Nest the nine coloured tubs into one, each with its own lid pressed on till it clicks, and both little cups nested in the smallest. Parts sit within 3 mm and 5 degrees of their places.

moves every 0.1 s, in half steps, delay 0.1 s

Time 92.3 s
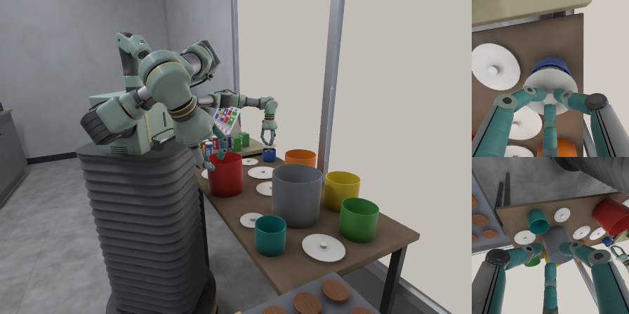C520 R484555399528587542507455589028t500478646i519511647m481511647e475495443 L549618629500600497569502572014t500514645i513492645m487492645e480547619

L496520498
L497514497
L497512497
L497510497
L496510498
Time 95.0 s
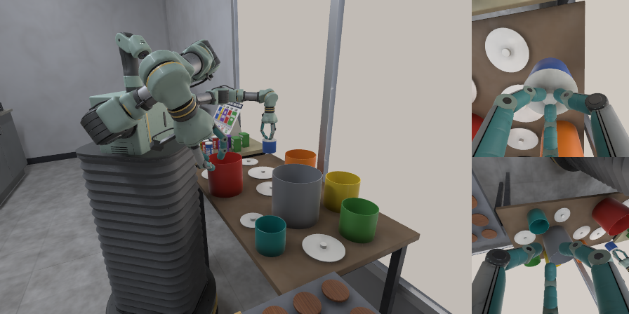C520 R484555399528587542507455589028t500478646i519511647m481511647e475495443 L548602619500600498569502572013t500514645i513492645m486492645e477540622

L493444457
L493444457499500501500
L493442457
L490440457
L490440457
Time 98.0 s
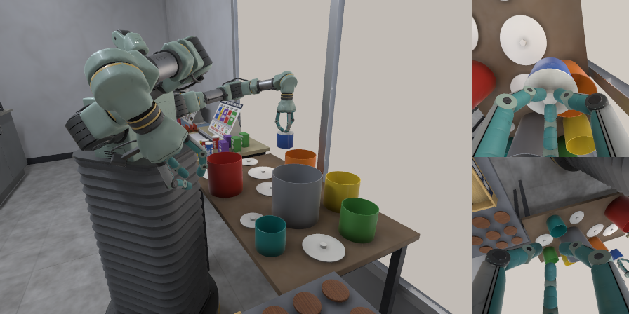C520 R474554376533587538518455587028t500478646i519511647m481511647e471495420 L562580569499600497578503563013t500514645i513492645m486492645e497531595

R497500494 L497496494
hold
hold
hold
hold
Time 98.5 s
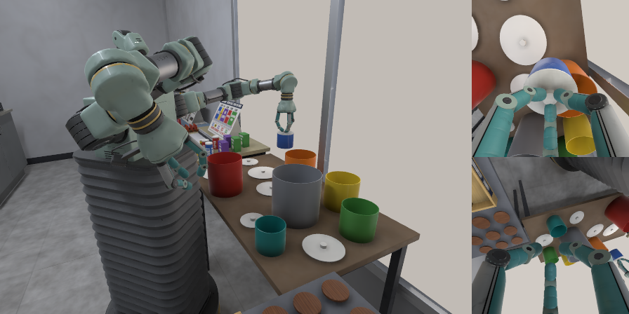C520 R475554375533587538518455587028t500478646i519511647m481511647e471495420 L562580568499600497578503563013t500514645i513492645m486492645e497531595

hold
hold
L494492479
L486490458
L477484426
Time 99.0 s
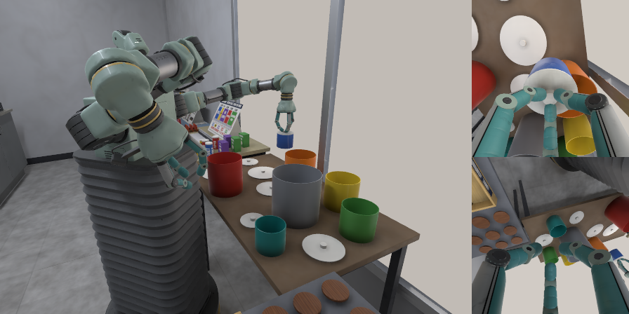C520 R475554375533587538518455587028t500478646i519511647m481511647e471495420 L562580567499600497578503563013t500514645i513492645m486492645e498531595

L471482401
L466480378
L464478367
L463478363
L461478364
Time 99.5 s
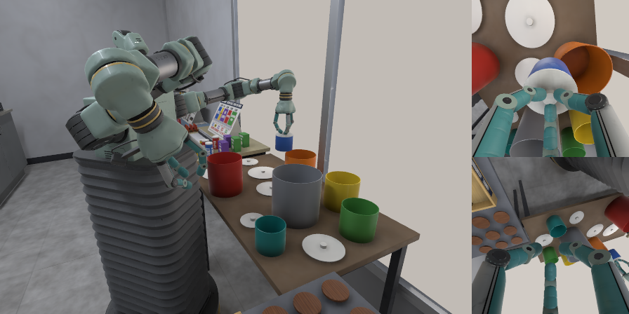C520 R475554375533587538518455587028t500478646i519511647m481511647e471495420 L556576544499600498578502563013t500514645i513492645m486492645e503530588

L461478364
R497498500 L461478364497500500500
L463480363
L461482364
L460488363
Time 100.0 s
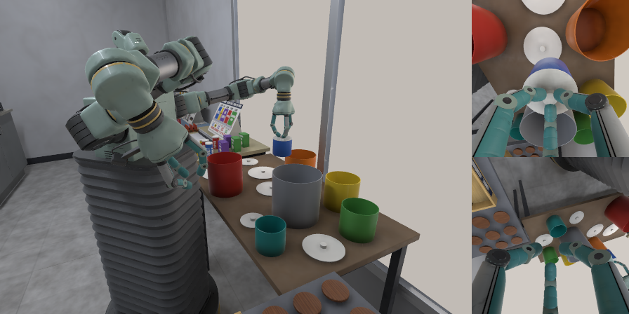C520 R475554375533587538518455587028t500478646i519511647m481511647e471495420 L549573516499600497578502563013t500514645i513492645m486492645e512529573

L461492361
L461494361
L461496361
L461496364
L461496364
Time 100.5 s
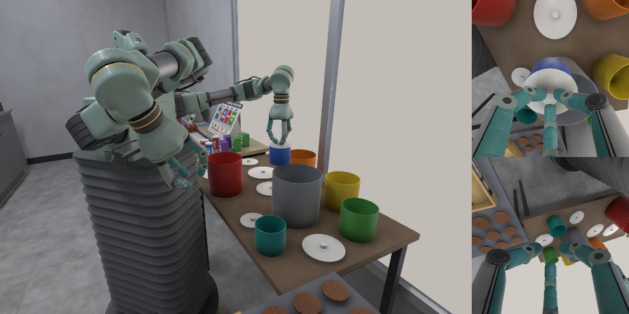C520 R475554375533587538518455587028t500478646i519511647m481511647e471495420 L541572487499600497578503563013t500514645i513492645m486492645e520528551

L461496364499500499500
L461496361
L460496363
L461496364
L464500373
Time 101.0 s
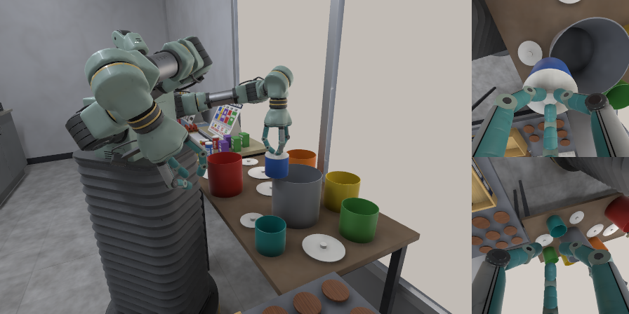C520 R475555375533587538518455587028t500478646i519511647m481511647e471495420 L534572458499600497578502563013t500514645i513492645m486492645e521527525

L468508383t500477486m529516478
L472526403
L477546423
L482566443
L485576454
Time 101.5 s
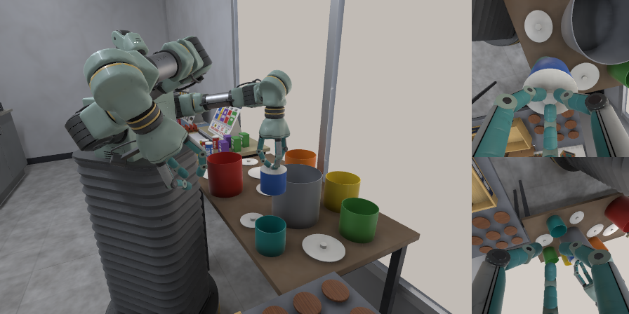C520 R474555375533586538518455587028t500478646i519511647m481511647e471495420 L528577435499600497578502563013t500514645i513493645m486492645e518531505

L487580460
L487576463
L490564471
L491548478
L495528488
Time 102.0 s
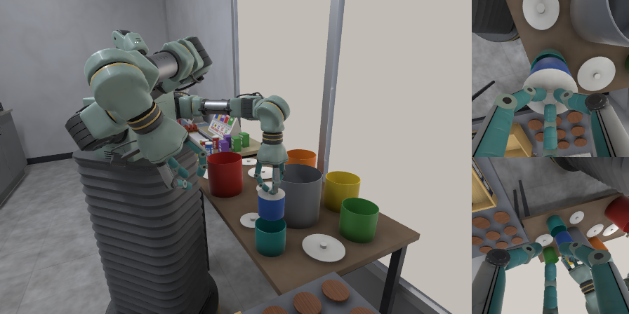C520 R475555375533586538518455587028t500478646i519511647m481511647e471495420 L526593427499600497578502563013t500514645i513493645m487492645e516541498

hold
hold
hold
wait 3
L500496506
hold
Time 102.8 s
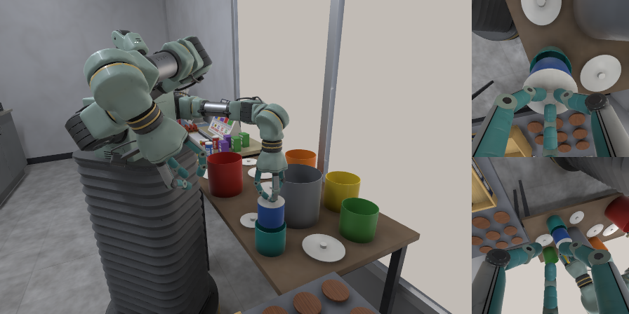C520 R475555375533586538518455587028t500478646i519511647m481511647e471495420 L526596425500600497578502563013t500514645i513493645m487492645e515543497

hold
hold
L497502506499500499500
L497506508
L497518508
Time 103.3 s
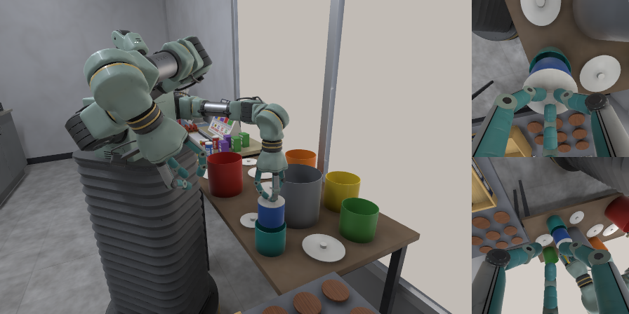C520 R474555375533586538518455587028t500478646i519511647m481511647e471495420 L526597426500600496578502563013t500514645i513493645m487492645e516543498

L498530504e497536503
L497544503e496542498
L497556503
L499562501499500499500
L497566503
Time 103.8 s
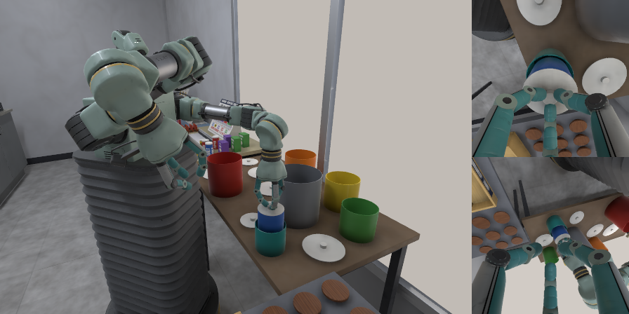C520 R475555375533586538518455587028t500478646i519511647m481511647e471495420 L526607426500600496578502563013t500514645i513493645m487492645e516551499

L497566503
L498564504
L498552504
L499538501
L499520501
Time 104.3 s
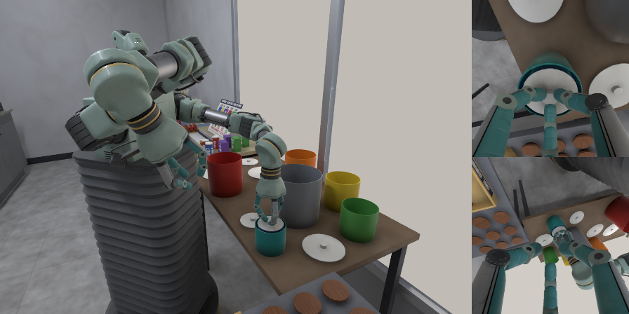C520 R475555375533586538518455587028t500478646i519511647m481511647e471495420 L526619427501600496578502563013t500514645i513493645m487492645e514559499

hold
hold
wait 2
L497498503
L497502503
L497504503
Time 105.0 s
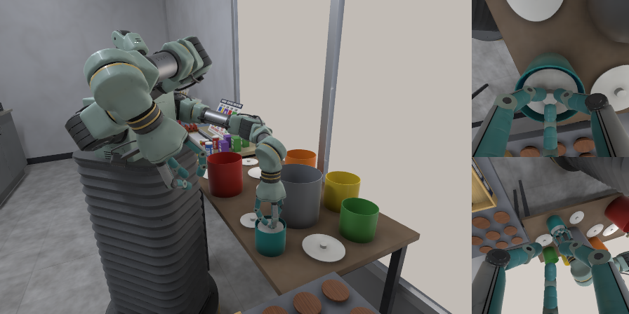C520 R475555375533586538518455587028t500478646i519511647m481511647e471495420 L526621426501600495578502563013t500514645i513493645m487492645e514560499

hold
L499500501t500482490i476514483m523513485
Lt500494497i491505495m508505496
Lt500501500i501500500m499500500
Lt500502500i502499500m498499500
Lt500503500i502498500m498499500
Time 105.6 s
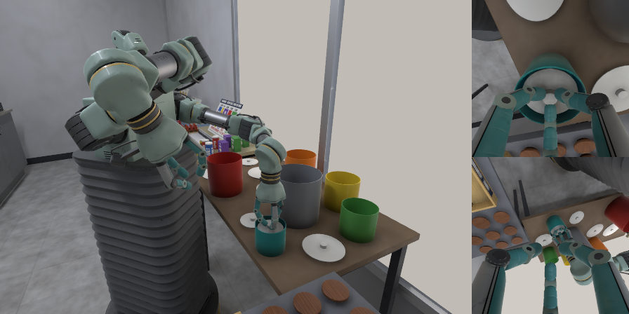C520 R474555375533586538518455587028t500478646i519511647m481511647e471495420 L526622426501600495578502563018t500516646i515492646m485491646e514561499

hold
Li501499500m499499500
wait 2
L498494504
L498492504t500501500i501500500
Lt500502500i502499500m499500500
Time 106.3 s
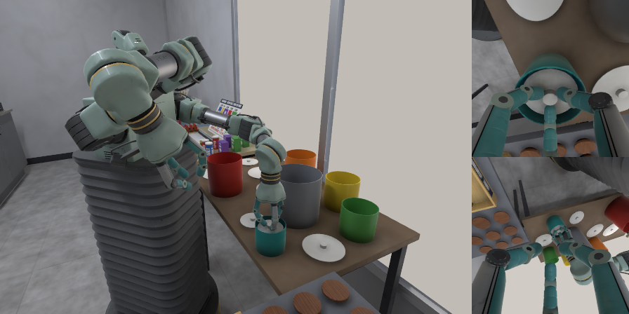C520 R474555375533586538518455587028t500478646i519511647m481511647e471495420 L526622427501600495578502563022t500518646i516490646m483490646e514561499

L499494501t500503501i502499501m498499501
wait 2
Lt500501500i501500500
hold
L497484503
L497460503
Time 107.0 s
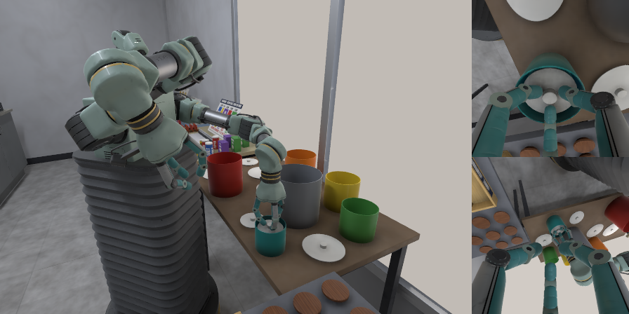C520 R475555375533586538518455587028t500478646i519511647m481511647e471495420 L526621426501600495578502563027t500522646i519489646m481489647e514560499

L495438513
L490426531501500501500
L481440556
L474472578503500500500
L468508598503500500500
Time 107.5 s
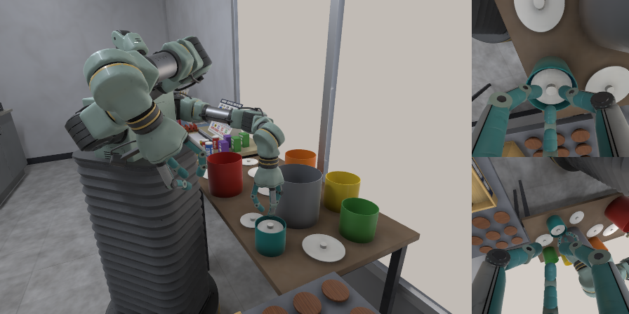C520 R474555375533586538518455587028t500478646i519511647m481511647e471495420 L523610433501600496578502563027t500522646i519489646m481489647e518553506

L463536610504500502500
L460558616504500502500
L461572610504500502500
L467584596
L473590574504500502500
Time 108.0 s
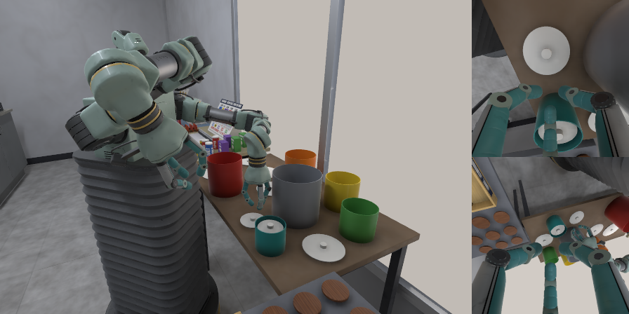C520 R475554375533586538518455587028t500478646i519511647m481511647e471495420 L516622456500600498578501563027t500522646i519489646m481489647e520562527

L481584553
L486566535
L491542519
hold
hold
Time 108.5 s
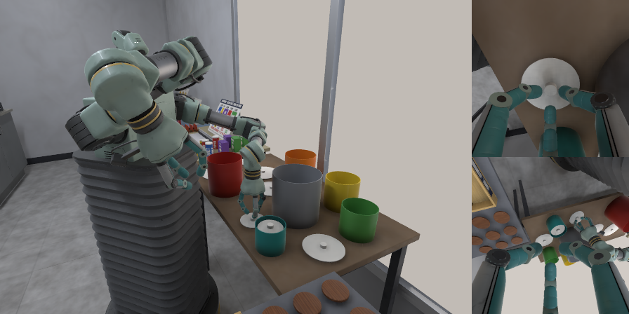C520 R475555375533586538518455587028t500478646i519511647m481511647e471495420 L513635464500600500578500563027t500522646i519489646m481489647e518571534

L499498501
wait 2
L499502501
L499506501
L499514501
L499518501
L499518501
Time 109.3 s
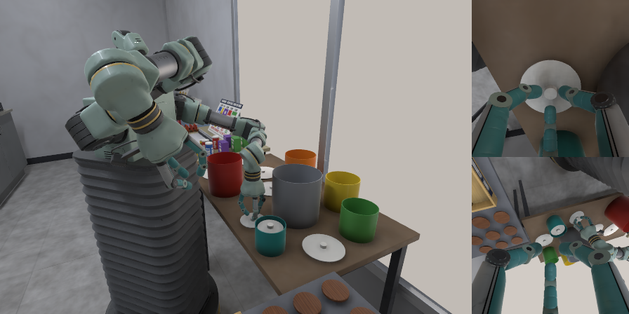C520 R475555375533586538518455587028t500478646i519511647m481511647e471495420 L513637464500600500578500563027t500522646i519489646m481489647e517572534

L499514501
hold
hold
hold
L497498500t500496500i496502500m504503500
hold
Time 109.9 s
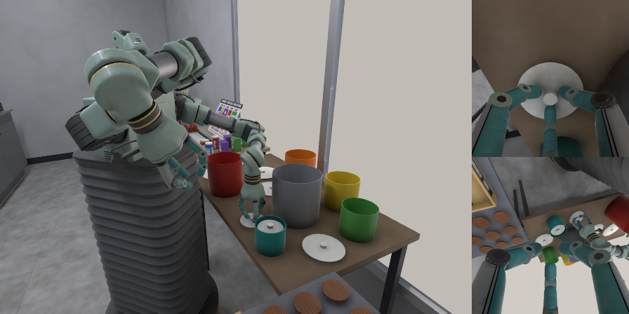C520 R475555375533586538518455587028t500478646i519511647m481511647e471495420 L514639464500600500578500563027t500522646i519489646m481489647e517573534

Lt500496500i496502500m504503500
L499498501t500496500i496502500m505503500
Lt500496500i496502500m505502500
Lt500499500i499500500m502501499
Lt500490495i487508492m514508491
Lt500480488i475514482m525515481
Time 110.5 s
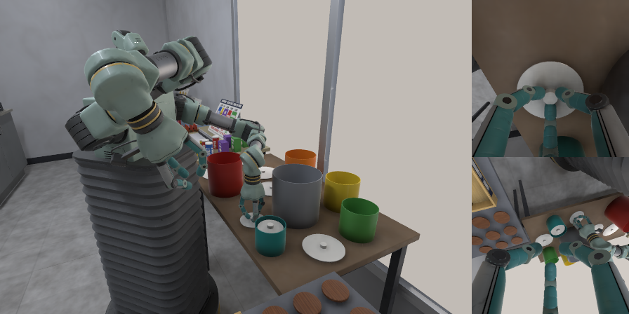C520 R475554375533586538518455587028t500478646i519511647m481511647e471495420 L513639464500600500578500563018t500517647i515491647m486492647e517573534

Lt500474483i468518473m532519473
Lt500477486i471516478m529516478
Lt500483491i478513485m523513485
hold
hold
